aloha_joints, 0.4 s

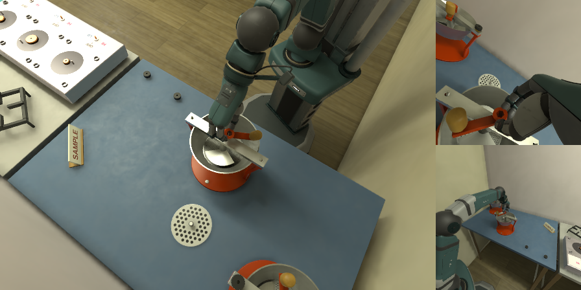R joints -20 16 76 54 7, 605 220 220, -9 5 -99, 97 24 -7, 15, tips 16 31 124, 21 64 125, 4 59 124. Torso joints 474. Camera 798 433 741, -26 -34 -90, -83 56 3
[-0.350, 0.284, 1.331, 0.951, 0.131, 0.16, 0.016, 0.031, 0.124, 0.021, 0.064, 0.125, 0.004, 0.059, 0.124, 0.474]

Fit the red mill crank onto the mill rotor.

[-0.337, 0.226, 1.436, 0.842, 0.302, 0.01, 0.017, 0.050, 0.117, 0.020, 0.051, 0.121, 0.004, 0.053, 0.122, 0.474]
